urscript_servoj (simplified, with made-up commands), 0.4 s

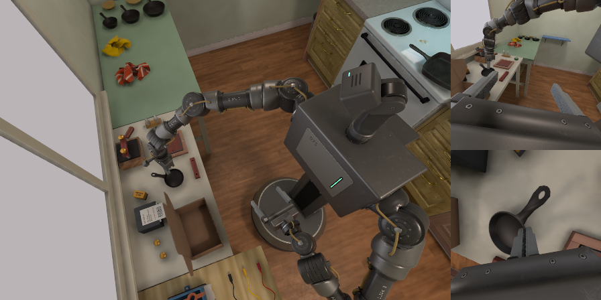R joints 78 37 -118 46 -44 26 -89, 635 -441 54, 14 23 -96, 35 -92 -17, 4. L joints 37 37 -56 142 -38 -18 -121, 312 -21 318, 5 -97 -23, -99 -2 -13, 110. Torso joints 839. Base. Camera 531 128 1220, -18 -41 -90, -88 48 -4
right: servoj([1.3590, 0.6396, -2.0661, 0.7998, -0.7678, 0.4556, -1.5472])
right: rq_move(247)
left: servoj([0.6384, 0.6400, -0.9770, 2.4858, -0.6682, -0.3093, -2.1197])
left: rq_move(0)
set_torso([0.839])
set_base([0.000, 0.000, 0.0000])

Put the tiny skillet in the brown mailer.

right: servoj([1.4264, 0.6826, -2.0538, 0.8884, -0.8201, 0.4333, -1.5371])
right: rq_move(255)
